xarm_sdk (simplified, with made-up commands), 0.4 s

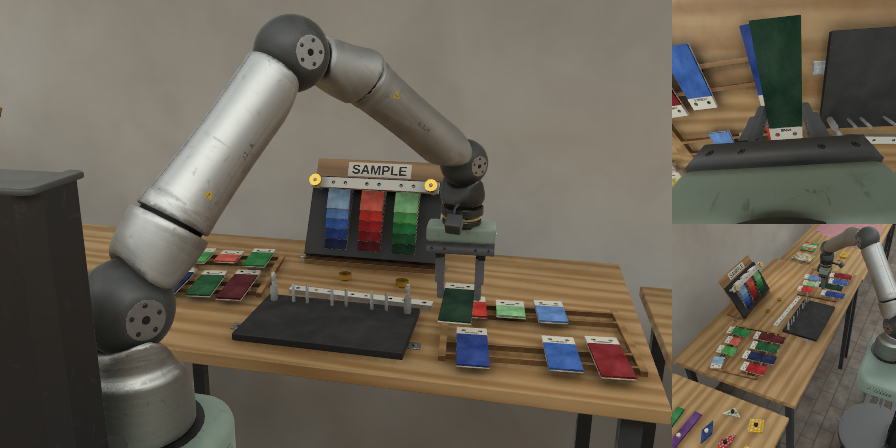R 485 -354 92, 0 0 -100, -4 100 0, 51. Base. Camera -618 -448 533, 92 26 -28, 27 -96 -1
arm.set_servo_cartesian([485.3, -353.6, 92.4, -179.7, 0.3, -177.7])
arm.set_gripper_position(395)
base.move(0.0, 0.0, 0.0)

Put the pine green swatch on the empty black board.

arm.set_servo_cartesian([499.9, -256.2, 104.0, -179.8, 0.3, -179.0])
arm.set_gripper_position(355)
base.move(0.0, 0.2, 0.0)
